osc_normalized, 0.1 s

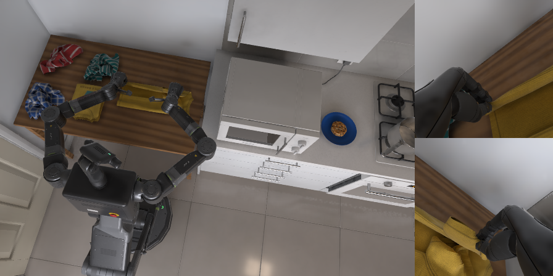R 677 -190 878, 31 0 -95, 95 0 31, 0, tips 15 38 124, 22 51 126, 6 51 126, -13 47 122, -27 49 109. L 711 120 832, 31 0 -95, -95 -1 -31, 0, tips 15 -38 125, 21 -51 126, 5 -50 126, -13 -47 122, -28 -49 109. Base. Camera -134 -442 2441, 34 1 -94, 16 -99 5

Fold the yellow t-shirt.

[-0.043, -0.002, -0.031, -0.002, -0.024, 0.006, 1.00, 0.000, 0.000, 0.000, 0.000, 0.000, 0.000, 0.000, 0.000, 0.000, 0.000, 0.000, 0.000, 0.000, 0.000, 0.000, -0.017, -0.001, -0.009, 0.000, -0.025, 0.001, 1.00, 0.000, 0.000, 0.000, 0.000, 0.000, 0.000, 0.000, 0.000, 0.000, 0.000, 0.000, 0.000, 0.000, 0.000, 0.000, 0.000, 0.000, 0.000]
